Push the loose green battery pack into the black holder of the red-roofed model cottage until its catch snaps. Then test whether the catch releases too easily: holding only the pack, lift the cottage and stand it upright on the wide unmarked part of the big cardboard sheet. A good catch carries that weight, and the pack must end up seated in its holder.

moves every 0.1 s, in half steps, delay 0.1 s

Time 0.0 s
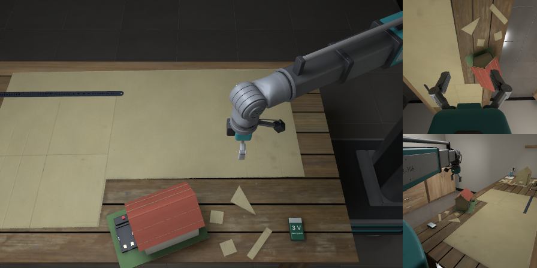C556 R528716389500600500499500400070e550667400

hold
R508500497500494500500
R518500490500486500500
R529500485500478500500
R538500481500468500500
R546500478500464500500
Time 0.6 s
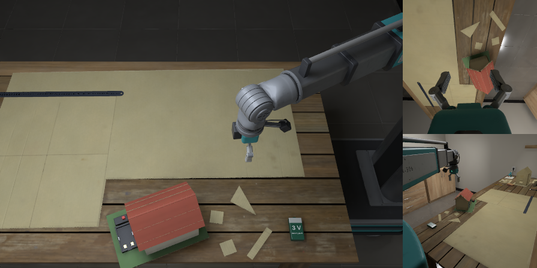C556 R534716386500600500516500401070e555667397

R547500477500464500500
R546500478500464500500
R546500478500464500500
R546500478500464500500
R545500477500462500500
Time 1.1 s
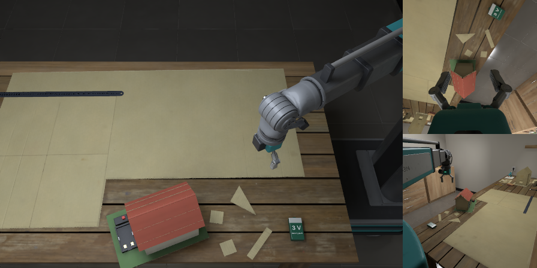C556 R547716380500600500549500413070e568667393

R545500477500462500500
R546500478499464498500
R546500478499464498500
R546500478500464500500
R545500477500464500500
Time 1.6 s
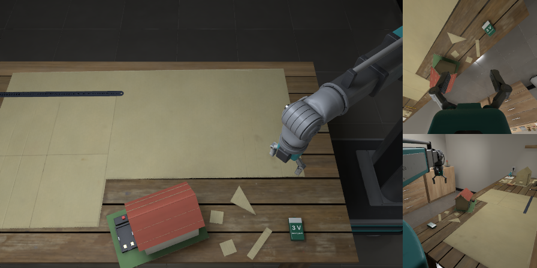C556 R558716374500600500575500433070e577667389

R546500478500464500500
R546500478500464500500
R546500478500464500500
R545500477500464500500
R543500478500464500500
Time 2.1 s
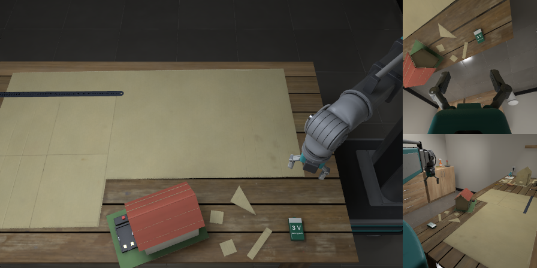C556 R572716367499600500594501467070e591667383

R544500480499464498500
R544500480499464498500
R538500481500470500500
R527500486500478500500
R514500493500488500500
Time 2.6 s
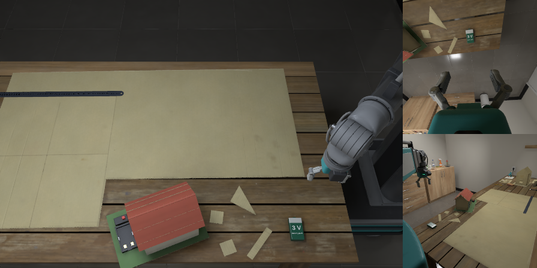C556 R583716362500600500600500496070e600667379

hold
hold
R500500500
R500502500
R500508500e499508498
R500518500e500518500
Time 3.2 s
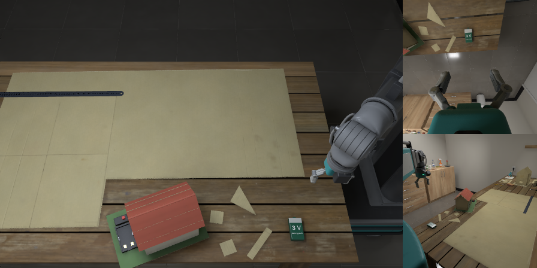C556 R583717362500600500600500498070e601668379

R500526500e500526500
R500534500e500534500
R500542500e500540500
R500548500e500544500
R500556500e500544500
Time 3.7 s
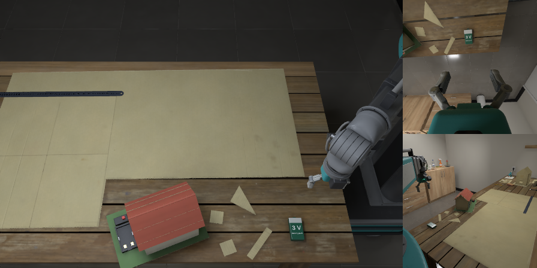C556 R583726362500600500600500498070e601675379

R500558500e500542500
R500554500e500542500
R500556500e500542500
R500556500e500542500
R500554500e500542500
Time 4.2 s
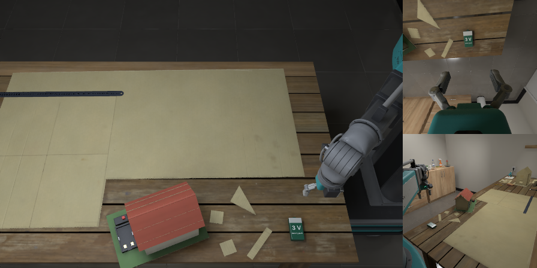C556 R583738362500600500600500498070e601688379

R500554500e500542500
R500554500e500542500
R500554500e500542500
R500554500e500542500
R500554500e500542500
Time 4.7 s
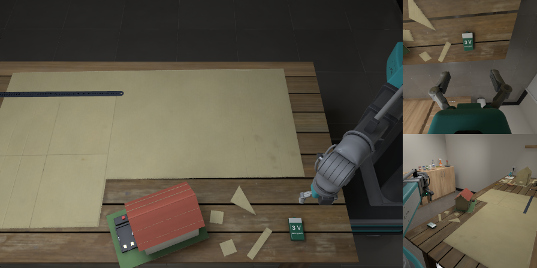C556 R583751362500600500600500498070e601701379

R501554502e500542500
R501558502e500542500
R500556500e499542498
R500556500e499542498
R500556500e499542498
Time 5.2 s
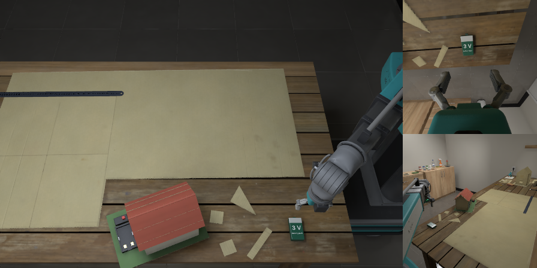C556 R583763362500600500600500498070e601713379

R500556500e499542498
R500554500e499542498
R500556500e499542498
R500556500e499542498
R500556500e499542498
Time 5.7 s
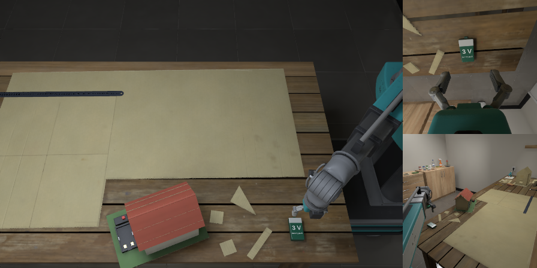C556 R583777362500600500600500498070e601728379

R500552500e499542498
R500546500e499542498
R500534500e499534498
R500520500e499520498
R500508500e499508498
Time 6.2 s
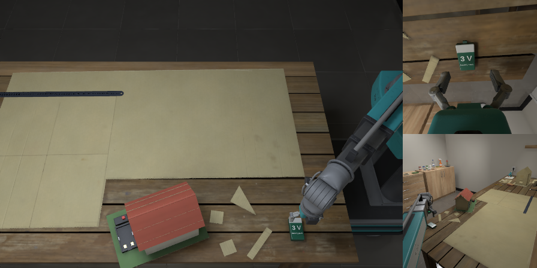C556 R583787362500600500600500498070e601738379

hold
hold
hold
R500504500
R500518500e500518500
R500536500e500534500
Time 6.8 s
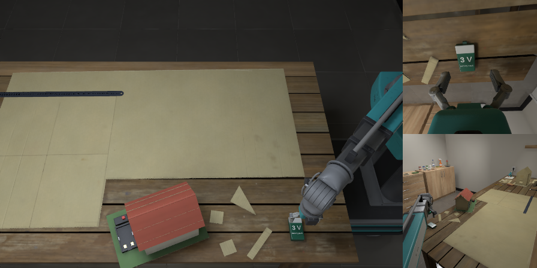C556 R583789362500600500600500498070e601740379

R500548500e500544500
R500552500e500544500
R500550500e500544500
R500542500e500542500
R500526500e500526500
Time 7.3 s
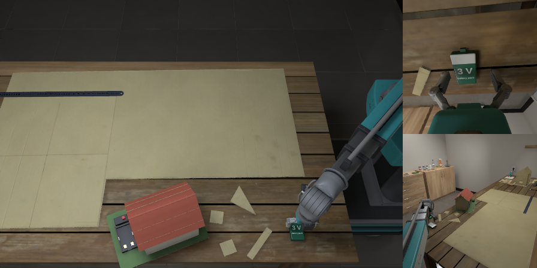C556 R583800362500600500600500498070e601750379

hold
hold
hold
hold
R491500494502498499500
R482500488502496499460
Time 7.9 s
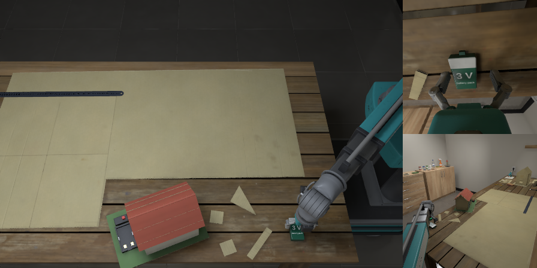C556 R583802361500600500600500498070e600753378

R486500490500496500460
R496500498500498500460
R500500500500500500460
R498500501500500500460
R500500500500500500460
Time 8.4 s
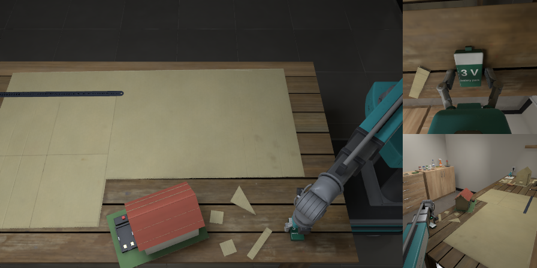C556 R581802360500600501600500500045e598753377

R500500500500500500490
R500500500500500500490
R500500500500506500490
R500500500500528500500
R500500500500552500500
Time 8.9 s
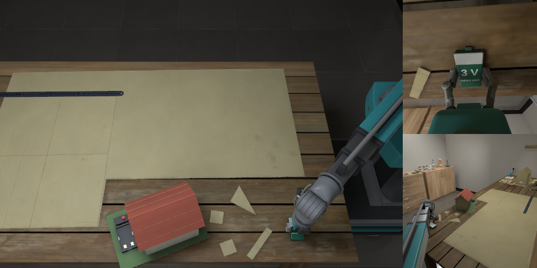C556 R581802360500600501600500495043e598753377

R500500500500574500500
R500500500498588501500
R500500500498592501500
R499500498500594500500
R499500498500594500500
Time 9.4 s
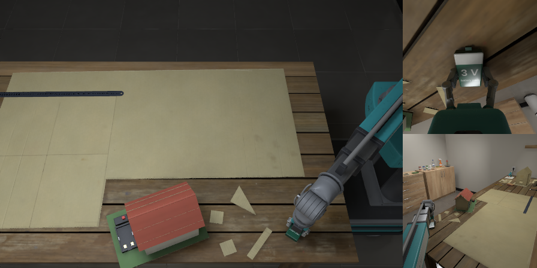C556 R581802360500600500569500427043e598753377

R500500500498592501500
R500500500498592501500
R500500500501592502500
R499500498501594502500
R499500498498594501500
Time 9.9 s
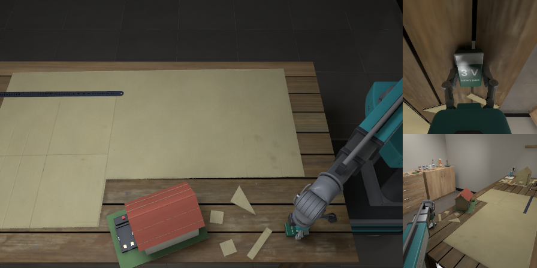C556 R581802360501600500496500400043e598753377

R500500500500592500500
R500500500501584502500
R500500500501572502500
R500500500501556502500
R499500498501538502515
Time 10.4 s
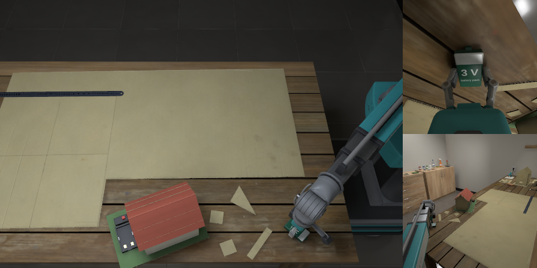C556 R581802360501600500421500439043e598753377

R497500499500520500500
hold
hold
R502500499501500502500
hold
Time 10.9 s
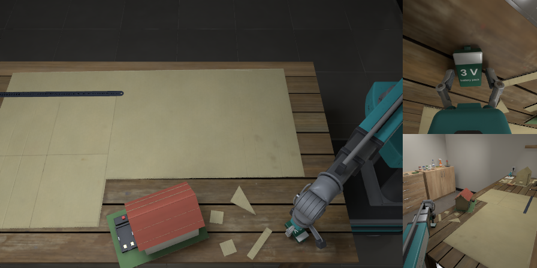C556 R581802360501600500414500450058e598753377

R500500500500500500512
R499500503494500495500
R499498503486500490500
R498496504478500489500
R498492504473500485500
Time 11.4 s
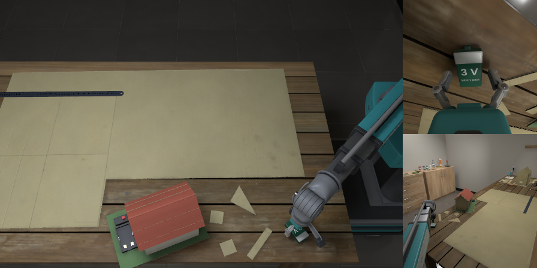C556 R581802360504600495413501450068e597753380

R496488505469500483500
R498484504469500483500
R498480504469500483500
R496476505469500483500
R496472505468500481500
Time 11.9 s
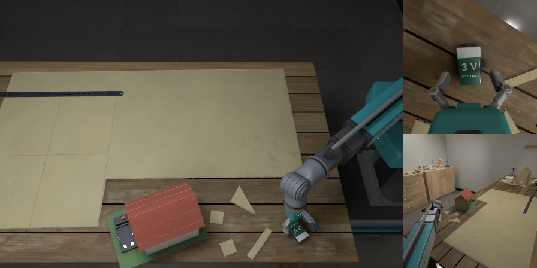C556 R580798361519592467413500450070e590753392

R498468504469500480500
R498464504470500481500
R499462506469500483500
R499460506469500483500
R498458504472500483500
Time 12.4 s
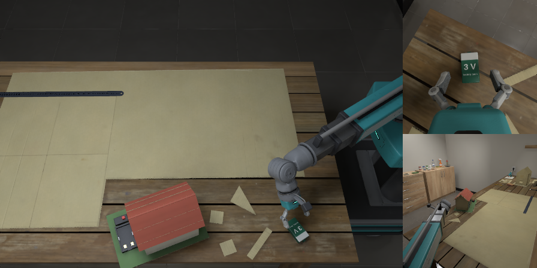C556 R579788363535572440413500450070e583753406

R497464502477500487500
R497474502483500490500
R500486500491500494500
R500494500496500498500
hold
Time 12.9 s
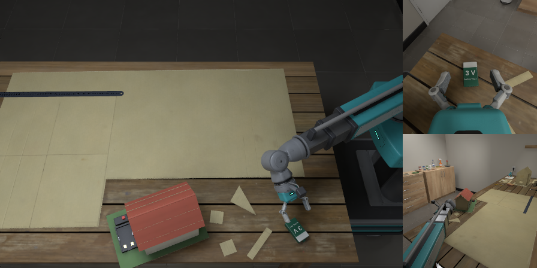C556 R579781363541558430413500450070e580753409

hold
R500502500
R500508500e500510500
R500522500e500524500
R500538500e502536499
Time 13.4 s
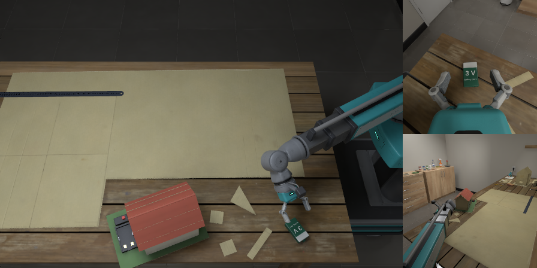C556 R579783363541557429414500450070e580755410

R500550500e502544499
R500556500e502544496
R500554500e502544499
R500550500e500542500
R500544500e500542500
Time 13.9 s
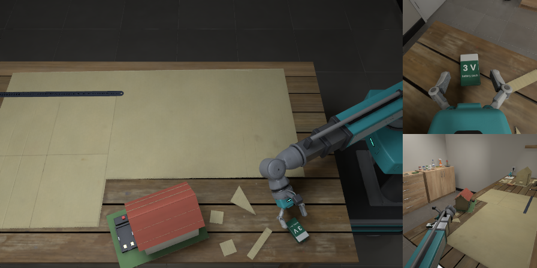C556 R579797363541559430414500450070e580768409

R500532500e498538504
Re499520503
R501502502
hold
R500500500
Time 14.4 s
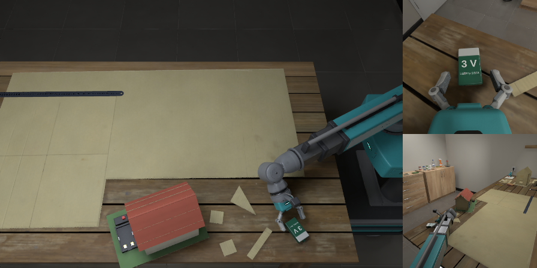C556 R579801363541557429414500450070e580773410

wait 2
R502500496500498500500
R504500492500496500460
R503500493500498500460
R501500497499500498460
R502500499499500498460
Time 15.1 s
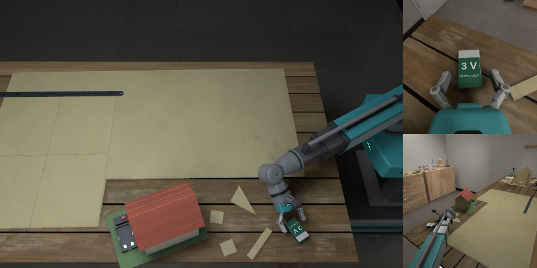C556 R579801362542557430414500449062e580773408

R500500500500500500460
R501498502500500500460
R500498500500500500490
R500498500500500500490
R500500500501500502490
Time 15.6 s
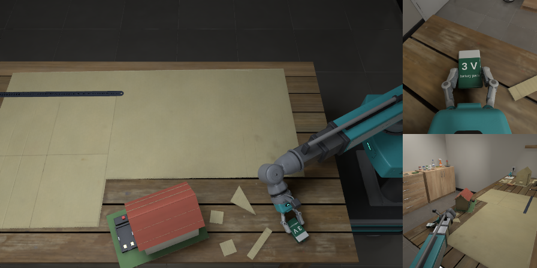C556 R579801362543557430414500449043e580773408

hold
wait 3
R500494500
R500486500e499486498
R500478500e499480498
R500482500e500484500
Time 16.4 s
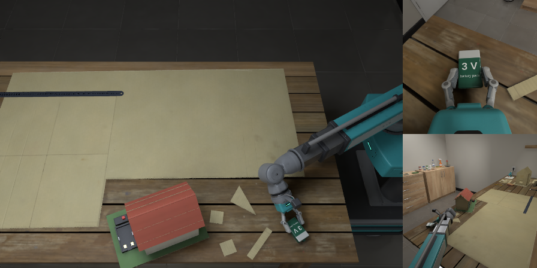C556 R579799362542557430414500449043e580770408

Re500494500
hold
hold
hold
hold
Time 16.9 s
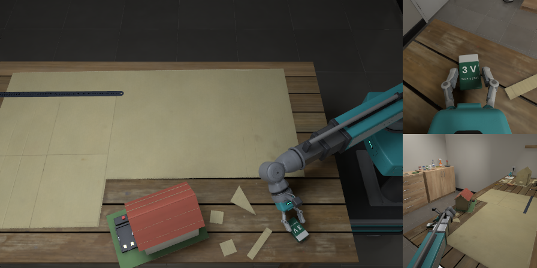C556 R579797362542557430414500449044e580769408

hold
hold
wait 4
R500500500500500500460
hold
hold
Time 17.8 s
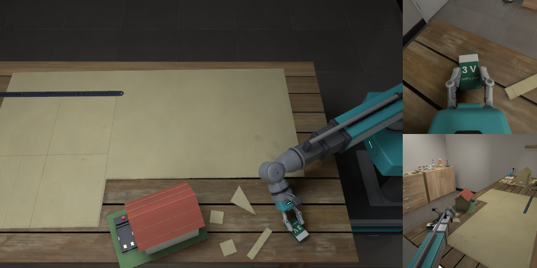C556 R579797362542557430414500449033e580769408

hold
hold
hold
hold
R500500500500498500540
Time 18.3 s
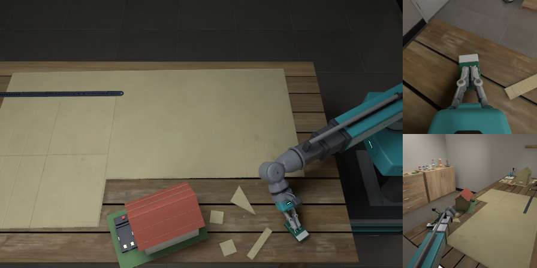C556 R579797362542557430414500449000e580769408

R499500503499494498540
R499500506499490498540
R498500504500492500540
R498498501500498500540
R500498500500500500540
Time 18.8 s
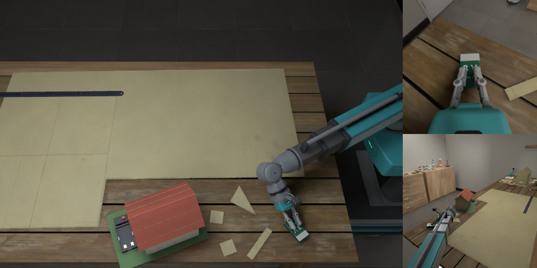C556 R579798363546557432417500444021e578770408

R500498500500500500540
R500500500500500500536
hold
hold
hold
